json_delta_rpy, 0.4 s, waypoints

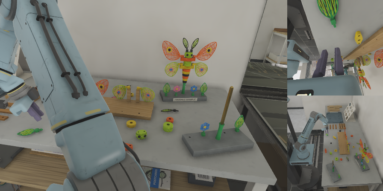R 383 376 84, 16 -40 -90, 93 37 0, 20. Base. Camera -126 -80 464, 88 13 -45, 16 -99 4

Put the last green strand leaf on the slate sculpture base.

{"arm": {"position": {"x": -4.7, "y": 48.1, "z": -38.3}, "rotation": {"roll": -3.3, "pitch": -1.5, "yaw": 3.5}}}
